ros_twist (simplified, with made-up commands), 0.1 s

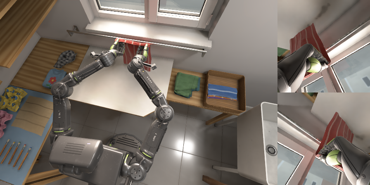R 739 -100 1187, 99 1 15, 15 1 -99, 0, tips 17 41 125, 25 50 125, 4 46 125, -13 47 122, -28 49 109. L 747 98 1184, 99 0 14, -14 -1 99, 0, tips 12 -39 125, 20 -46 124, 4 -47 125, -13 -47 122, -27 -49 109. Base. Camera 144 -255 1887, 36 16 -92, 25 -97 -7

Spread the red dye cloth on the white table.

right_twist: {linear: {x: 0.037, y: 0.006, z: -0.108}, angular: {x: 0.06, y: 0.19, z: 0.01}}
right_gripper: {position: 0.000}
right_thumb: {thumb_x: 0.000, thumb_y: 0.000, thumb_z: 0.000}
right_index: {index_x: 0.000, index_y: 0.000, index_z: 0.000}
right_middle: {middle_x: 0.000, middle_y: 0.000, middle_z: 0.000}
right_ring: {ring_x: 0.000, ring_y: 0.000, ring_z: 0.000}
right_little: {little_x: 0.000, little_y: 0.000, little_z: 0.000}
left_twist: {linear: {x: 0.031, y: 0.004, z: -0.111}, angular: {x: 0.05, y: 0.21, z: 0.04}}
left_gripper: {position: 0.001}
left_thumb: {thumb_x: 0.000, thumb_y: 0.000, thumb_z: 0.000}
left_index: {index_x: 0.000, index_y: 0.000, index_z: 0.000}
left_middle: {middle_x: 0.000, middle_y: 0.000, middle_z: 0.000}
left_ring: {ring_x: 0.000, ring_y: 0.000, ring_z: 0.000}
left_little: {little_x: 0.000, little_y: 0.000, little_z: 0.000}
cmd_vel: {linear: {x: 0.000, y: 0.000}, angular: {z: 0.00}}
